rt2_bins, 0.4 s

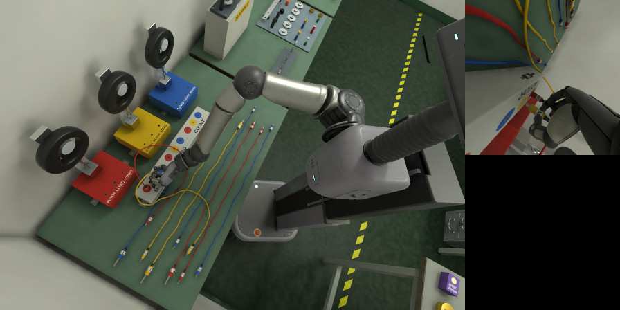R 637 -8 84, 91 -14 -40, 15 99 0, 3, tips 16 28 90, 16 48 91, 6 38 53, -8 36 48. Base. Camera 474 205 891, -15 -36 -92, -99 -2 17

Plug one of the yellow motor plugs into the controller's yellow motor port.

0 128 128 123 126 128 128 255 128 128 128 128 128 128 128 128 128 128 128 128 128 128 128
